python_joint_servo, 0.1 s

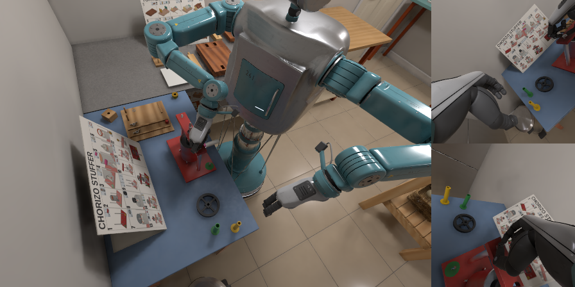R joints 89 19 -99 115 43 -81 90, 439 3 199, 0 0 -100, 98 22 0, 4, tips 18 33 107, 19 58 108, 7 45 64. L joints 128 81 -120 119 86 -54 15, 450 332 301, 0 0 -100, -91 42 0, 52, tips 15 -13 124, 21 -80 125, 4 -80 125. Torso joints 349. Base. Camera 730 286 840, -45 -33 -83, -70 71 10
right.servo_j([1.557, 0.327, -1.719, 2.006, 0.745, -1.422, 1.567])
right.gripper.move(0.004)
right.move_thumb(0.018, 0.033, 0.107)
right.move_index(0.019, 0.058, 0.108)
right.move_middle(0.007, 0.045, 0.064)
left.servo_j([2.238, 1.415, -2.096, 2.086, 1.503, -0.938, 0.269])
left.gripper.move(0.052)
left.move_thumb(0.015, -0.013, 0.124)
left.move_index(0.021, -0.080, 0.125)
left.move_middle(0.004, -0.080, 0.125)
torso.move(0.349)
base.move(0.000, 0.000, 0.000)

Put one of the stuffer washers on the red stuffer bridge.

right.servo_j([1.562, 0.328, -1.714, 2.009, 0.752, -1.426, 1.565])
right.gripper.move(0.000)
right.move_thumb(0.019, 0.035, 0.105)
right.move_index(0.019, 0.054, 0.106)
left.move_index(0.021, -0.081, 0.125)
left.move_middle(0.004, -0.081, 0.125)
